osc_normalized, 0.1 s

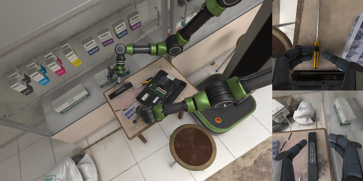R 738 -431 743, 71 0 -71, 0 -100 0, 58, tips 0 -38 146, 12 37 146, -12 37 146. L 682 -115 632, 1 0 -100, 21 -98 0, 25, tips 0 22 130, 12 -20 131, -12 -20 130. Camera 734 207 1608, -10 -48 -87, -84 51 -18

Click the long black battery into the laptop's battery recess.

[-0.001, 0.007, -0.008, -0.003, 0.010, 0.000, 0.08, 0.000, 0.000, 0.000, 0.000, 0.000, 0.000, 0.000, 0.000, 0.000, -0.001, -0.003, 0.034, 0.000, 0.000, 0.000, 0.58, 0.000, 0.000, 0.000, 0.000, 0.000, 0.000, 0.000, 0.000, 0.000]
